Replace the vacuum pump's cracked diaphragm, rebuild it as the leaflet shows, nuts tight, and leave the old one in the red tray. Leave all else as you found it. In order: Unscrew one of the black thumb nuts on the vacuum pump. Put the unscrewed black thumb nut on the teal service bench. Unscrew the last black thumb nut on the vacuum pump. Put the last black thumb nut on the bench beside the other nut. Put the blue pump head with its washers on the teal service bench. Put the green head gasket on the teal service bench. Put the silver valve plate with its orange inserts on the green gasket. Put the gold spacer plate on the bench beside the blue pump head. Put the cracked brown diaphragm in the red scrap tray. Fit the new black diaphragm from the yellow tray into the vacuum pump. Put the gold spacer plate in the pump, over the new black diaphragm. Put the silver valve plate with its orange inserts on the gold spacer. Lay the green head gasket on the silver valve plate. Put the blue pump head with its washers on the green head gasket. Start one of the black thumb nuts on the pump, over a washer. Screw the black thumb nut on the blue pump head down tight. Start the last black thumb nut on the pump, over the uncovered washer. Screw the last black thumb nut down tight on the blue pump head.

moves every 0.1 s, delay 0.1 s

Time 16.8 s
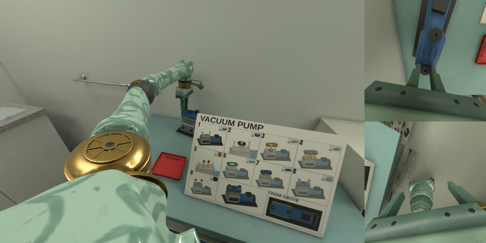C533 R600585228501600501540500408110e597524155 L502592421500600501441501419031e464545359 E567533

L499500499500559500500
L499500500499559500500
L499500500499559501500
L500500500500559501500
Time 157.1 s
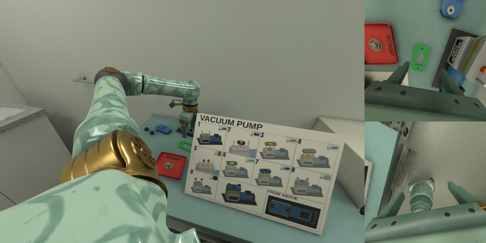C533 R601586228500600500540500408110e597524155 L507612384500600503548498587077e445535353 E567533

L498534491
L499520496
L499508499
hold
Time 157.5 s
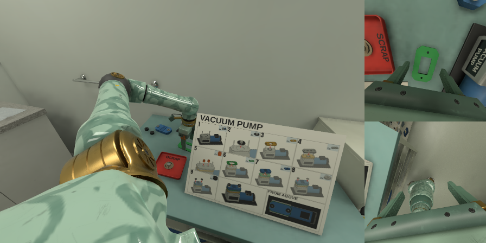C533 R601586228501600500540500408110e597524155 L507622382500600502549498587077e446538354 E567533

hold
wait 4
L502502497
L503504496
L502507497
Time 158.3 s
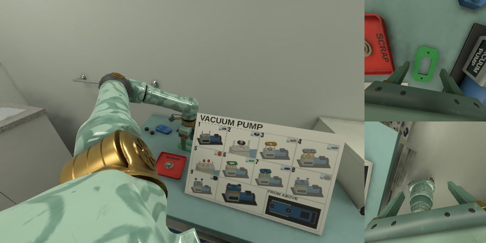C533 R601586228501600500540500408110e597524156 L507622381500600503549498587077e446538354 E567533

L501508499
L500506500
hold
hold
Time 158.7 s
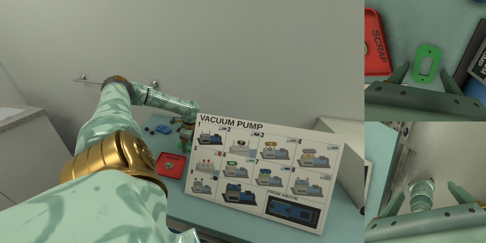C533 R601586228501600500540500408110e597524155 L508625381500600502549498587077e447540354 E567533

L500499499500500500472
hold
hold
hold
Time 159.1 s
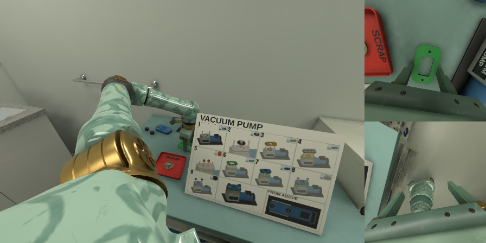C533 R601586228501600500540500408110e597524155 L508625380500600502549498587057e447540354 E567533

hold
hold
L499499500500500500490
hold
hold
L500500500
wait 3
L500487500
L499474502
